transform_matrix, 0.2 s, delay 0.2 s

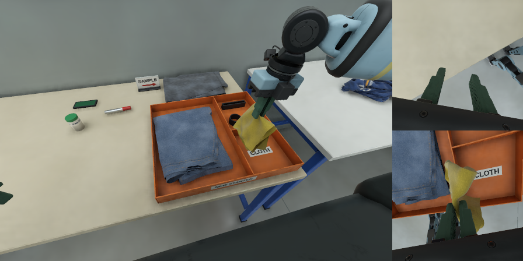R 455 -275 224, 0 11 -99, -1 -99 -11, 8. L 395 361 192, 6 -6 -100, -71 -71 0, 40. Base. Head -14 48. Camera 176 -19 520, 65 -16 -74, -24 -97 0
right matrix: 1.000 -0.007 -0.003 0.455 -0.007 -0.994 0.112 -0.275 -0.004 -0.112 -0.994 0.224; gripper: 0.008
left matrix: 0.705 -0.706 0.065 0.395 -0.703 -0.708 -0.059 0.361 0.087 -0.004 -0.996 0.192; gripper: 0.040
base: 0.000 0.000 0.000
head: -0.245 0.839

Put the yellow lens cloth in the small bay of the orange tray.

right matrix: 1.000 -0.009 0.003 0.455 -0.010 -0.973 0.232 -0.286 0.001 -0.232 -0.973 0.214; gripper: 0.006
left matrix: 0.705 -0.706 0.065 0.396 -0.703 -0.708 -0.059 0.361 0.088 -0.004 -0.996 0.193
head: -0.246 0.839
